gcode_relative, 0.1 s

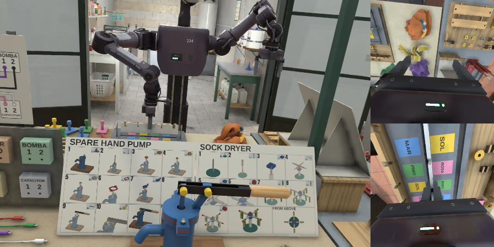R 372 -162 98, 0 0 -100, 100 1 0, 6. L 400 409 421, 0 0 -100, 0 100 0, 110. Base. Camera 1864 -144 664, -94 10 -34, 8 99 8

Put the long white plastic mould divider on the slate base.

T1 G91 G1 X-2.7 Y-0.6 Z-5.1 A0.0 B0.0 C0.0 S0.0
